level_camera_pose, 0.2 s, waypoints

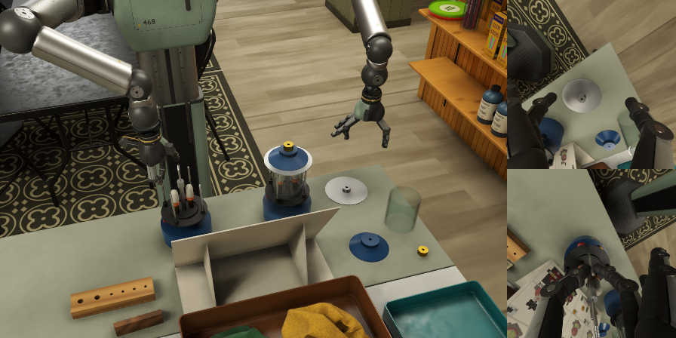R -282 931 1118, 3 99 11, 20 -12 97, 1, tips 0 -9 146, 23 90 139, 0 9 148, -23 83 142. L 342 987 1360, 0 100 -1, 92 -1 -39, 106, tips 0 63 145, 23 -102 129, 0 -61 147, -23 -101 131. Base. Camera 1146, -1 63 78, 100 2 0
R430733530503599511520488597001t500500500i500500500m500500500r500500500 L585747590500600499592499461106t500500500i500500500m500500500r500500500 B500500500

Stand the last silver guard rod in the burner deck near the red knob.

R430734530503599511520488597000t500507497i500501500m500488495 Lr500497497
